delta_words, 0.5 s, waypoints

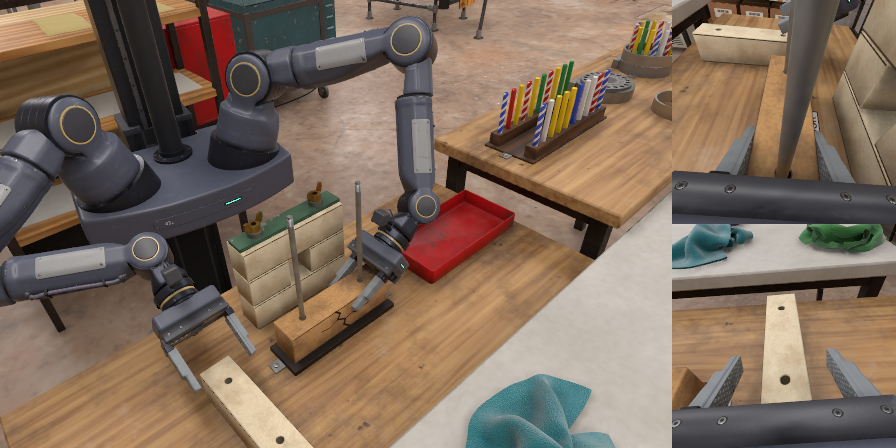R -210 633 488, 58 49 -65, -74 -1 -67, 90. L -12 667 670, -66 50 -56, -65 0 76, 57. Base. Camera 734, -3 60 80, 100 5 0

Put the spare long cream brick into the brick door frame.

R right 24 down 42 near 26 tipright 1 L up 110 tipaway 0 close 10 B500500500
